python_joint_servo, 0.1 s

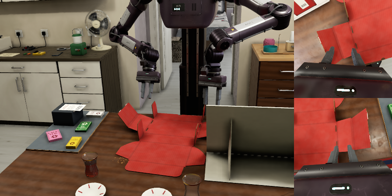R joints -10 43 -46 121 16 -63 43, 378 -145 124, 53 1 -85, 3 -100 0, 26. L joints 59 47 -86 104 -68 -33 117, 437 178 137, 20 0 -98, -36 -93 -8, 50. Torso joints 850. Base. Camera 1732 338 658, -88 -31 -35, -32 95 -5
right.servo_j([-0.181, 0.744, -0.798, 2.115, 0.282, -1.095, 0.746])
right.gripper.move(0.026)
left.servo_j([1.029, 0.822, -1.495, 1.811, -1.187, -0.582, 2.043])
left.gripper.move(0.050)
torso.move(0.850)
base.move(0.000, 0.000, 0.000)

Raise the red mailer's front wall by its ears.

right.servo_j([-0.109, 0.803, -1.103, 2.103, 0.727, -0.949, 0.567])
left.servo_j([1.039, 0.795, -1.513, 1.815, -1.195, -0.604, 1.976])
left.gripper.move(0.084)
